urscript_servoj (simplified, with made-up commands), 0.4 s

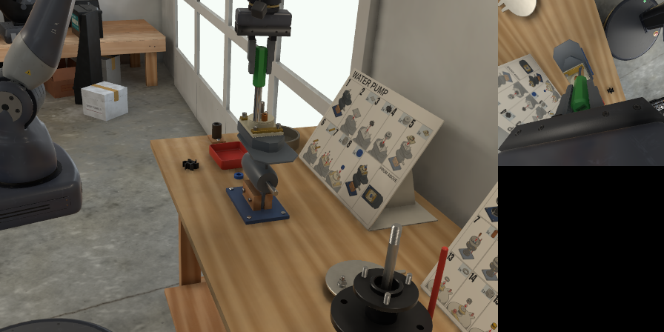R joints 24 34 55 0 91 88, 533 -207 364, -1 1 -100, -93 37 1, 25. Torso joints 501. Base. Camera -101 -1210 700, 47 77 -43, 86 -51 4
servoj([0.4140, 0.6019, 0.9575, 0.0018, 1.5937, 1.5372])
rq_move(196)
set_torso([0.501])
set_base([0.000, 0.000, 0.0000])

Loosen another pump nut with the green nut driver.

servoj([0.4141, 0.5981, 0.9925, -0.0002, 1.5632, 2.2645])
rq_move(255)
